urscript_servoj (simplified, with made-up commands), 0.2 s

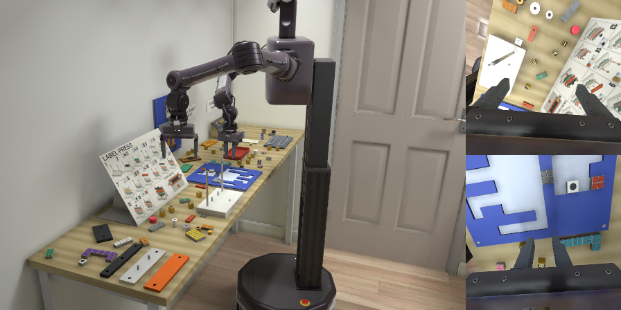R joints 69 26 -107 112 -71 -28 107, 301 -58 79, 0 1 -100, 92 -39 0, 28. L joints 117 61 -133 97 -69 10 34, 474 375 231, 0 0 -100, 100 0 0, 110. Torso joints 900. Base. Camera 224 1854 766, 3 -94 -34, -100 -3 1
right: servoj([1.1971, 0.4479, -1.8708, 1.9484, -1.2440, -0.4882, 1.8702])
right: rq_move(189)
left: servoj([2.0456, 1.0563, -2.3264, 1.7002, -1.2099, 0.1812, 0.5860])
left: rq_move(0)
set_torso([0.900])
set_base([0.000, 0.000, 0.0000])

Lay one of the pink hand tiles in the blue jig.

right: servoj([1.1481, 0.4761, -1.9096, 2.0778, -1.2747, -0.5890, 1.9965])
left: servoj([2.0461, 1.0564, -2.3263, 1.7011, -1.2103, 0.1807, 0.5865])
